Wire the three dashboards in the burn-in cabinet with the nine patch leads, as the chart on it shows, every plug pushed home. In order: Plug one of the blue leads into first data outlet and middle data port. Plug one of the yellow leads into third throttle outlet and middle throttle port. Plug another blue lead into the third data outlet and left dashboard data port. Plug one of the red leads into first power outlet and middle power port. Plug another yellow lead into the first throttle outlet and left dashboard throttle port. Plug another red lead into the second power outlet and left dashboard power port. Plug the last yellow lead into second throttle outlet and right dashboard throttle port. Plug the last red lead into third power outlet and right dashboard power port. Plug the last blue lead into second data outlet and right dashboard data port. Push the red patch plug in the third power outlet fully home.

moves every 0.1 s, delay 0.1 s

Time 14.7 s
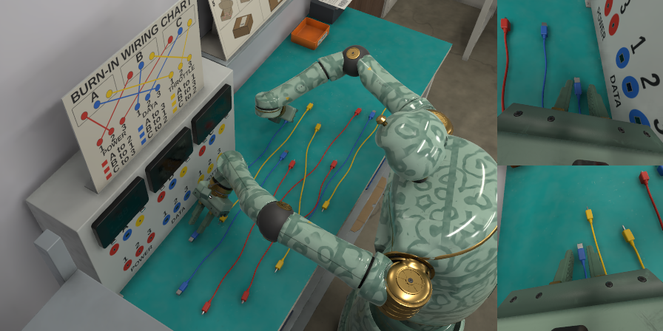C552 R536832570536575556584500446025e581763556 L463832454450574455433500575029e519765417

R501511500500501500500 L500511499
R501517500 L500517499
R500518500 L500518499
R501514500 L500514499
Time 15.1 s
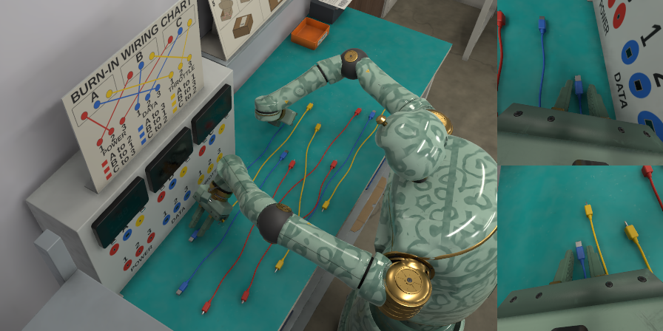C552 R536837570536575556584500445025e580766556 L463838454450574455433500575029e519769418

R500509500500500500500 L501509499
R501504500 L501504500
hold
hold
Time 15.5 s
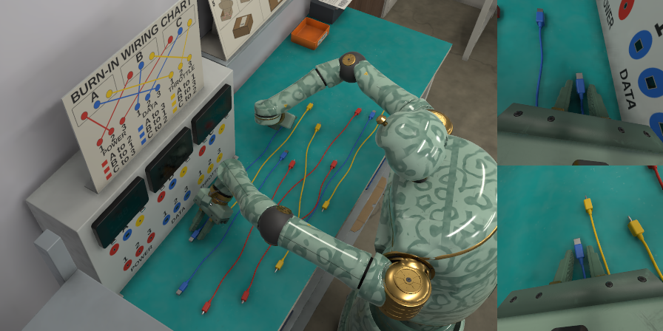C552 R536841571537574556584500445025e579768555 L463841454450574455433500574029e519772418

R500500500500500500475 L500501500500500500471
hold
hold
hold
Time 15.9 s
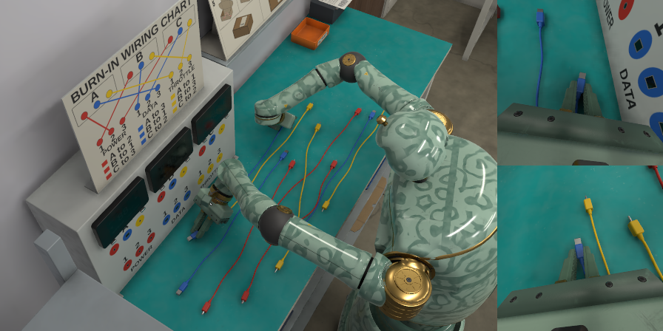C552 R536841571536574556584500445014e579769555 L463841454450574455433500574014e520772419

hold
hold
R500495498 L501496500
R498488496500499500500 L502491501500501500500
R495476490500496500500 L503485501500504500500
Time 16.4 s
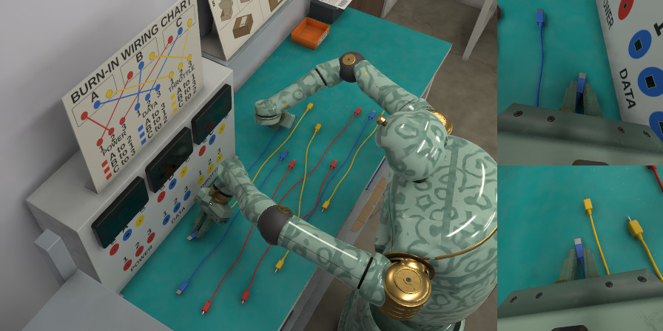C552 R536840570536575556584500445014e579768555 L463840454450574455433500575014e519772419

R492466483500492500500 L503482500500508500500
R488459477500487500500 L501483497500512499500
R486457472500483500500 L501487495500515499500
R485455469500481500500 L500489494500518500500
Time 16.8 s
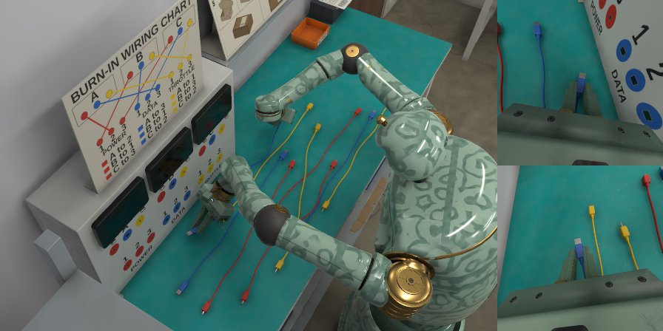C552 R532826563528575560591500458014e579759555 L464834454445574462444500583014e517764414

R485456469500480499500 L500490493501518500500
R483460467500480499500e497475490 L500490494501518500500
R482465463500481500500 L500491494500518500500
R481471459500481500500 L500491494499518500500
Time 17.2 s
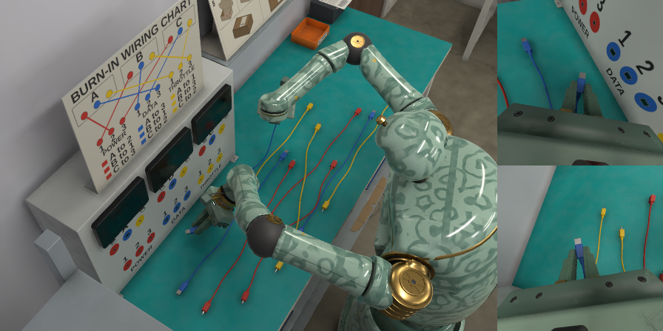C552 R525809549510575566599500486014e578747551 L464830452437574479468500595014e512756402

R480474456500481500500 L500489494500518500500
R479478454500481500500 L500489494500518499500
R479479453500480500500 L499490494500518499500
R478481453500480500500e486492481 L499491494500518500500
